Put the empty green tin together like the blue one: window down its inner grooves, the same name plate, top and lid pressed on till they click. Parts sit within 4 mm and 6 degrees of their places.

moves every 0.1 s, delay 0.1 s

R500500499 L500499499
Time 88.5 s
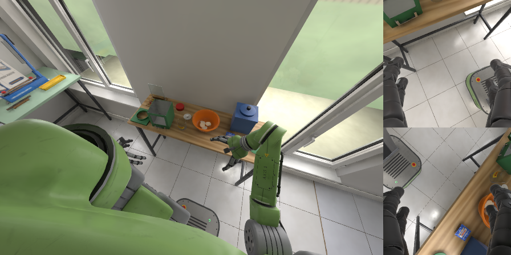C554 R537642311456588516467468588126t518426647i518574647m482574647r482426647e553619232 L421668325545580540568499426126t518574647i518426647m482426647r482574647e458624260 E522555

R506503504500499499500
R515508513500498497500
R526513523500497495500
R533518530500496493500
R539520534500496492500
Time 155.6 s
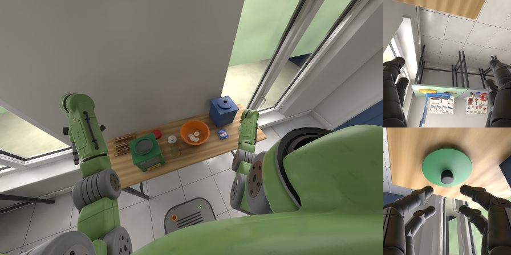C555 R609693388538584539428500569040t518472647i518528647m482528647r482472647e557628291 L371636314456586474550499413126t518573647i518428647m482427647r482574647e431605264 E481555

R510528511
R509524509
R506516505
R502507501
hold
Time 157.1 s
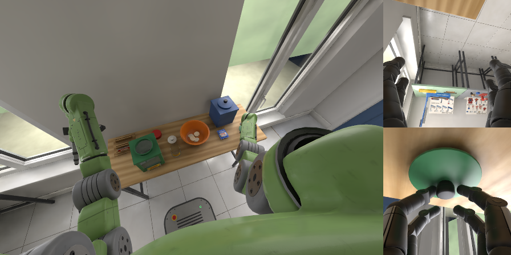C555 R614705393538584540427500569029t518478647i518522648m482517647r482481647e562626300 L371636314456586474550499413126t518573647i518428647m482427647r482574647e431605264 E481555

Rt500500499i500492499m500494500r500505500
Rm500495500r500505500
Ri500493499m500494500r500505500
Ri500493499m500494500r500505500
Ri500493499m500495500r500505500
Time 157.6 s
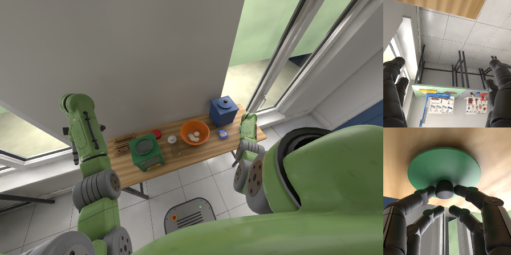C555 R614705393538584540427500569025t518476647i518517647m482509647r482488647e563626300 L371636314456586474550499413126t518573647i518428647m482427647r482574647e431605264 E481555

Rt500501500i500499500m500496500r500505500
Rt500501500r500505500
Rt500506499i500491497m500492497r500507497
Rt500515495i500479491m500481489r500518490
Rt500522491i500468483m500470481r500528482
Rt500523490i500466481m500469479r500529481
Rt500523490r500529481
hold
hold
Ri500467482
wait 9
R500496499
R500489499
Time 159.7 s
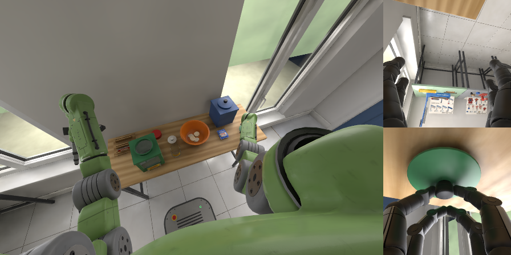C555 R614705392538584540427500569021t518478646i518515646m482504646r482494646e562626300 L371636314456586474550499413126t518573647i518428647m482427647r482574647e431605264 E481555

R500480499t500520492i500470485m500473483r500526485
R500473499t500513495i500479491m500482490r500517491
R499472499t500511497i500481493m500484492r500515493e498494496 Le499501501
R499474499t500514496i500478491m500481490r500518491
R499482499t500517494i500475488m500478487r500521488
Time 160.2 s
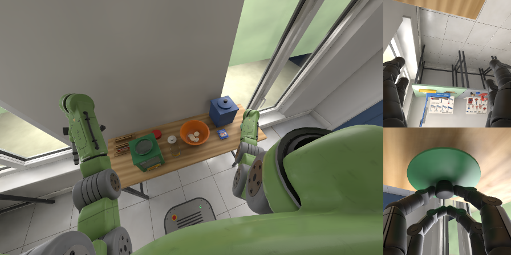C555 R614696392538584540427500569021t518478646i518515647m482504646r482494646e561625298 L371636314456586474550499413126t518573647i518428647m482427647r482574647e431606263 E481555

R500491499t500520492i500473486m500475485r500524486
Rt500522490i500470484m500472482r500527483
Rt500524489i500467482m500470480r500529481
hold
R494495497t500523490
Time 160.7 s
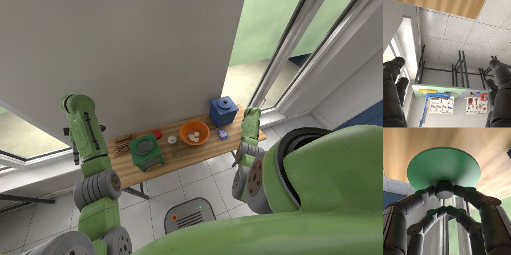C555 R614692392538584539427500569020t518478646i518515647m482504646r482494646e561625297 L371637314456586474550499413126t518573647i518428647m482427647r482574647e431606264 E481555

R483489493
R470482489500499500500
R459477486
R453473484500499500500
R451472483500499500500
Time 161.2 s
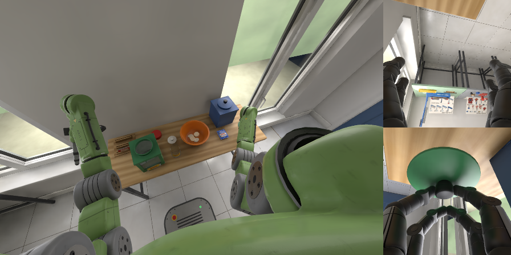C555 R603686389537584540427500568020t518478646i518515647m482504646r482494645e555627290 L371636314456586474550499413126t518573647i518428647m482427647r482574647e431606263 E481555

R450473483500498500500
R450475483500497500500
R450477483500496501500
R450479483500495501500
R449481483499493501500
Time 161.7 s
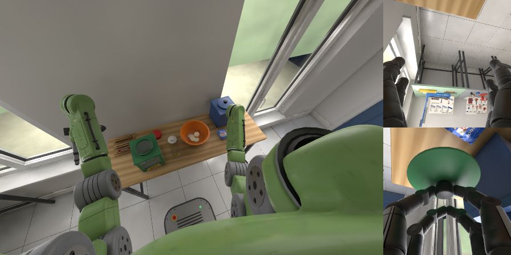C555 R578673381536583542424500565020t518478646i518515647m482504646r482494645e546629278 L371637314456586474550499413126t518573647i518428647m482427647r482574647e431606264 E481555

R447483482499491501500
R447485482500490501500
R446487481500488501500
R446489481500486501500
R446491481499485502500
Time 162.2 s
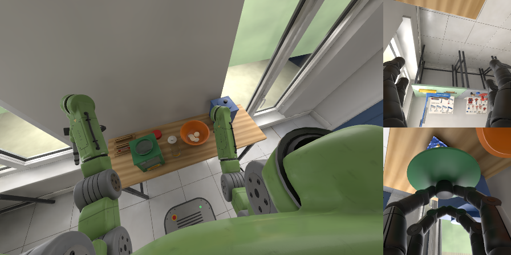C555 R551665373528584547415499552020t518478646i518515647m482504646r482494645e542628268 L371637314456586474550499413126t518573647i518428647m482427647r482574647e431606264 E481555

R446493481499484502500
R446494481500483502500
R446494481500483501500
R446493482500483502500
R446493482500483502500
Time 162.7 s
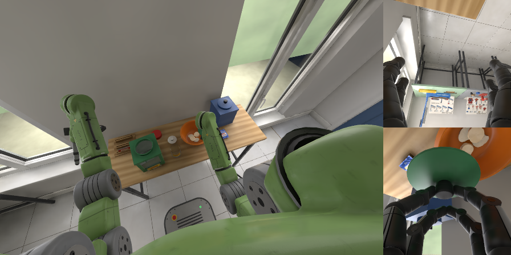C555 R523661364513584552404498527020t518478646i518515647m482504646r482494645e542628261 L371637314456586474550499413126t518573647i518428647m482427647r482574647e431606264 E481555

R447493481500483502500
R446493481500483502500
R446493481499483502500
R446493482499483502500
R446493482500483502500
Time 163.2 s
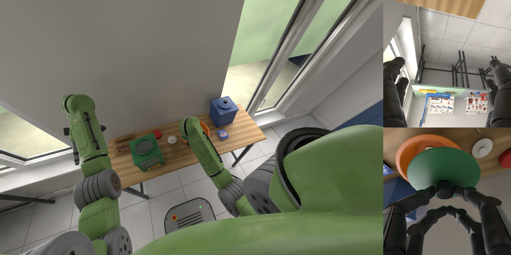C555 R495658355496584553400496499020t518478646i518515647m482504646r482494645e540628261 L371637314456586474550499413126t518573647i518428647m482427647r482574647e431606264 E481555

R446493482500484502500
R446493481500483501500
R446493481500483502500
R447493481500483502500
R447492482500484502500
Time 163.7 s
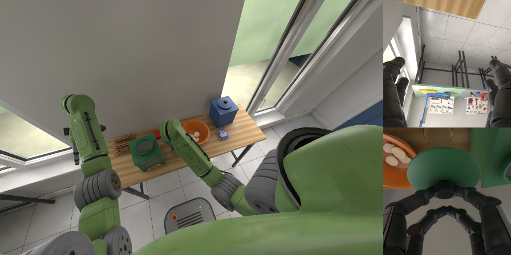C555 R467655346479584550405494471020t518478646i518515647m482504646r482494645e534627265 L372637314456586474550499413126t518573647i518428647m482427647r482574647e431606264 E481555

R447492482500483502500
R447492482500483502500
R448493482500483502500
R453494484500485502500
R462494487500488501500
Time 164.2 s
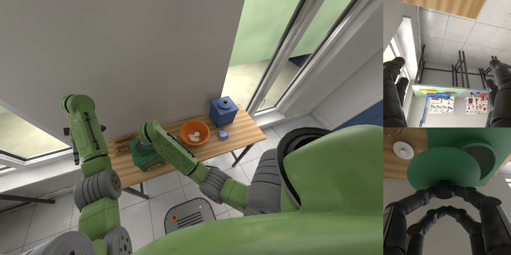C555 R440651337465584542417492445020t518478646i518515647m482504646r482494645e522625270 L372637314456586474550499413126t518573647i518428647m482427647r482574647e431606264 E481555

R476496491500492501500
R489497495
hold
Rt500517494i500475488m500477487r500522488
Rt500510497i500484494m500486493r500513494
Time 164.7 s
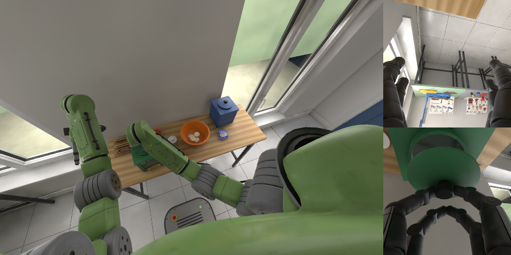C555 R428650334459583538424492436020t518478646i518515647m482504646r482494645e517623272 L372637314456586474550499413126t518573647i518428647m482427647r482574647e432606264 E481555

hold
Ri500483493
R502499500
hold
R502499500
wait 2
R503511500499500500500
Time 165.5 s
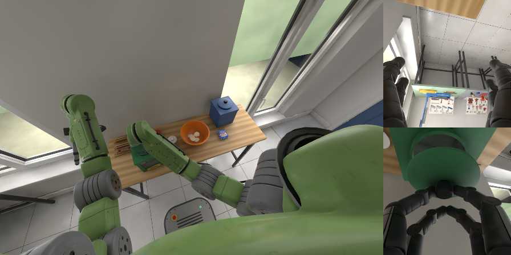C555 R428650334459583538424491436022t518477647i518515647m482504646r482493646e517623272 L372637314456586474550499413126t518573647i518428647m482427647r482574647e431606264 E481555

R503522500
R503521500
R502510500
R501505499t500513495i500481492m500484491r500516492
R501505499t500512496i500483493m500485492r500514493
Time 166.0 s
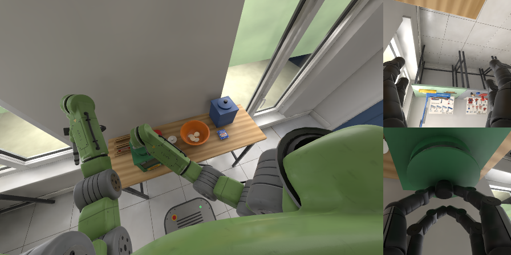C555 R429657334459583537424491436022t518477647i518515647m482504646r482493646e518626272 L372637314456586474550499413126t518573647i518428647m482427647r482574647e431606264 E481555

R502504499
R503501501
R504500501
R503500501
R502501500502500498500
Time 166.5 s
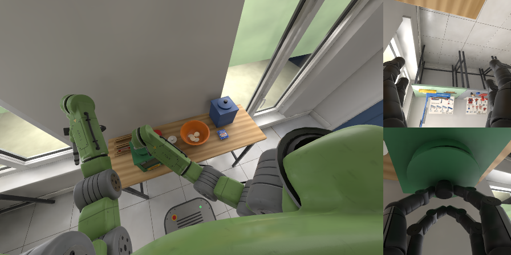C555 R430659335459583537424491436021t518478647i518515647m482504646r482493646e519626272 L372637314456586474550499413126t518573647i518428647m482427647r482574647e431606264 E481555

R501502499503500496500t500511496m500485493
R499503497504500495500
R499503498504500496500
R500505498
R501507499501500499500t500512496i500481492m500484491r500516492
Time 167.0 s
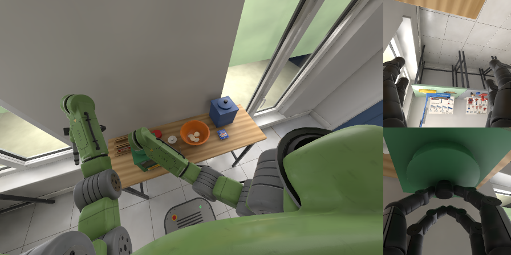C555 R429660335464584541424498436022t518477646i518515647m482504646r482493646e517626271 L372637314456586474550499413126t518573647i518428647m482427647r482574647e431606264 E481555

R502510499t500515495i500479491m500481489r500519490
R502513499t500518494i500476489m500478487r500522488
R502515499t500520493i500473487m500475485r500525486
R502517500t500522491i500470484m500472482r500527483
R502518500t500524490i500467482m500470480r500530481
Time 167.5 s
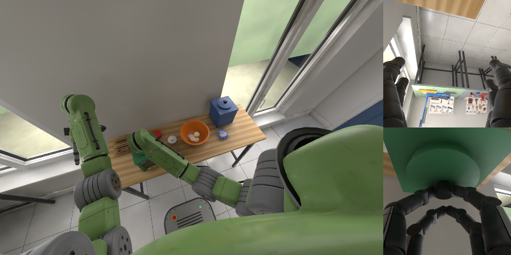C555 R428661335464583542423499436021t518477646i518514646m482504646r482493646e516626272 L371637314456586474550499413126t518573647i518428647m482427647r482574647e431607265 E481555

R502517500
R502509500
R502500500
R502497500
R502495499
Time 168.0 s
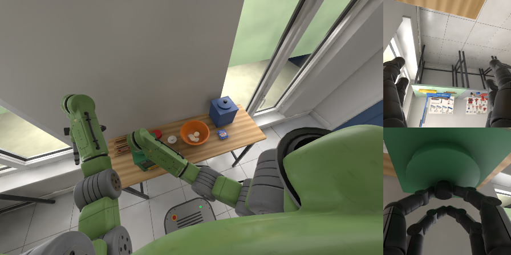C555 R429661335465584541423499436020t518477646i518514646m482504646r482494646e516626272 L371637314456586474550499413126t518573647i518428647m482427647r482574647e431607265 E481555

R502494498
hold
hold
hold
hold
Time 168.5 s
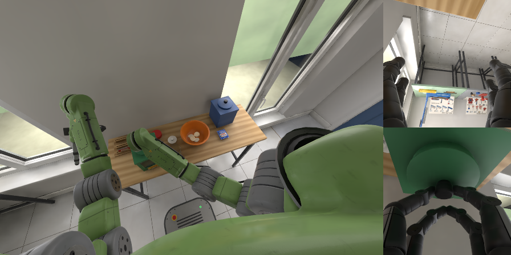C555 R429660334465584541423500436020t518478646i518514646m482504646r482494646e517626271 L372636314456586474550499413126t518573647i518428647m482427647r482574647e431606264 E481555

hold
hold
hold
R502498499t500513495i500480491m500482490r500517491
R502500499t500501500i500498500m500498500r500502500
Rt500499500i500501500m500501500r500499500
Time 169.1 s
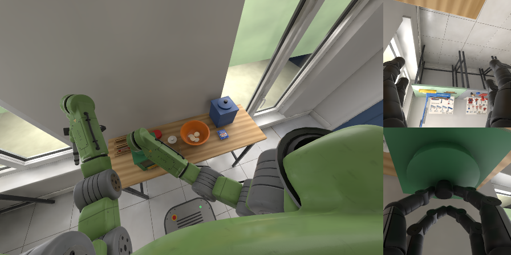C555 R429660334464584542424500436021t518478646i518514646m482504646r482494646e517626271 L372637314456586474550499413126t518573647i518428647m482427647r482574647e431606264 E481555

R502499498t500499500i500501500m500501500r500499500
R504488496t500499499i500502499m500502499r500499499
R507475493t500498499i500503499m500502499r500498499
R514464485t500492500i500510500m500511500r500489500
R521462476t500487500i500515500m500522500r500478500
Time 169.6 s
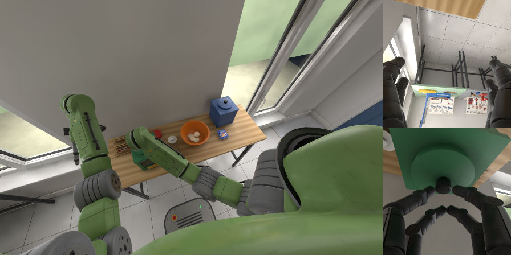C555 R430655333464584542424499436026t518475646i518517646m482507646r482491646e517625271 L372637314456586474550499413126t518573647i518428647m482427647r482574647e431606264 E481555

R528466468t500483501i500519501m500528501r500474501
R532474464t500482500i500519500m500528500r500475500
R530482468t500481500i500519500m500524500r500478500
R523486475t500483500i500518500m500521500r500480500
R512493486t500490500
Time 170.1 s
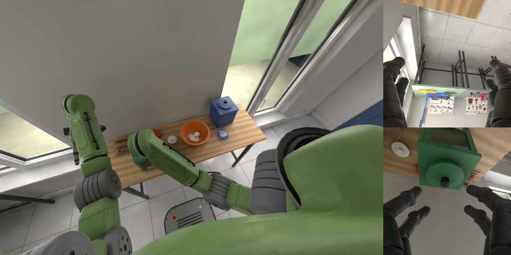C555 R442640319464583542424499435073t518451646i518540647m482539647r482461647e527624264 L371637314456586474550499413126t518573647i518428647m482427647r482574647e431606264 E481555

R505498494t500497500
Rt500502500
Rt500504500
R501500499t500504500
Rt500503500
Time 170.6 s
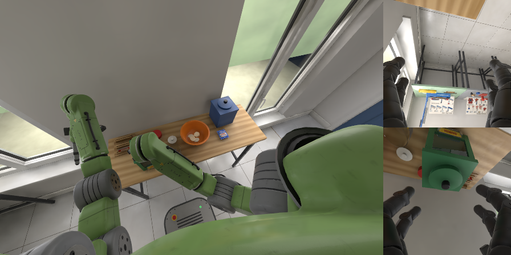C555 R446638315464584542424499436093t518444647i518552647m482553647r482447647e529623262 L372637314456586474550499413126t518573647i518428647m482427647r482574647e431606264 E481555

Rt500502500
R502499498
hold
hold
hold
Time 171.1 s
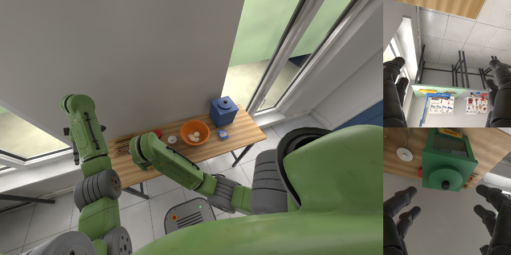C555 R446638315465584542424500436089t518447646i518552647m482553647r482447647e529623262 L371637314456586474550499413126t518573647i518428647m482427647r482574647e431606264 E481555

R501500499
hold
hold
hold
hold
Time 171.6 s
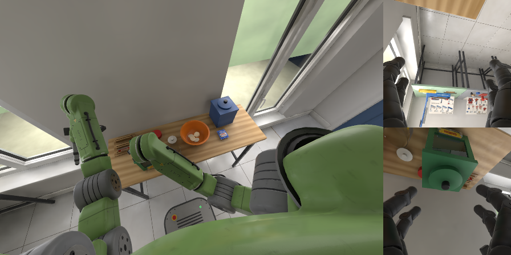C555 R446638315465584541424500436089t518447646i518552647m482553647r482447647e529623262 L372637314456586474550499413126t518573647i518428647m482427647r482574647e431606264 E481555

hold
hold
hold
hold
hold
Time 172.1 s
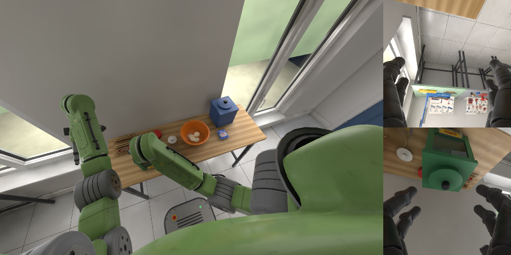C555 R446638315465584541424500436089t518447646i518552647m482553647r482447647e529623262 L372637314456586474550499413126t518573647i518428647m482427647r482574647e431606264 E481555

done
